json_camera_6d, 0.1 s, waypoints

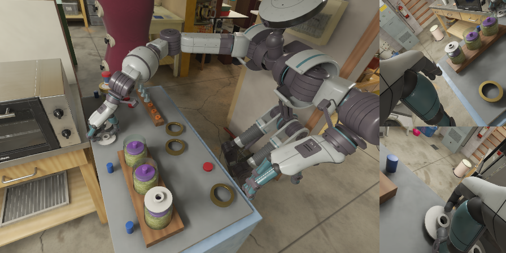R -373 48 884, -11 75 65, -74 37 -56, 24, tips 24 28 133, 25 89 135, 9 54 93. L 216 148 515, -11 76 65, 96 -10 27, 119, tips 22 14 152, 30 -130 154, 6 -130 154. Camera 673, 11 -76 -64
{"right": {"position": [-0.373, 0.048, 0.884], "rotation": [0.663, 0.543, -0.515, -0.739, 0.371, -0.562], "gripper": 0.024, "thumb": [0.024, 0.028, 0.133], "index": [0.025, 0.089, 0.135], "middle": [0.009, 0.054, 0.093]}, "left": {"position": [0.216, 0.148, 0.515], "rotation": [-0.267, -0.648, 0.713, 0.958, -0.097, 0.270], "gripper": 0.119, "thumb": [0.022, 0.014, 0.152], "index": [0.030, -0.130, 0.154], "middle": [0.006, -0.130, 0.154]}}

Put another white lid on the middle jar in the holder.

{"right": {"position": [-0.374, 0.051, 0.888], "rotation": [0.667, 0.540, -0.513, -0.735, 0.366, -0.571], "gripper": 0.018, "thumb": [0.024, 0.031, 0.133], "index": [0.025, 0.085, 0.135], "middle": [0.009, 0.054, 0.093]}, "left": {"position": [0.216, 0.148, 0.515], "rotation": [-0.267, -0.647, 0.714, 0.957, -0.093, 0.274], "gripper": 0.119, "thumb": [0.022, 0.014, 0.152], "index": [0.030, -0.130, 0.154], "middle": [0.006, -0.130, 0.154]}}
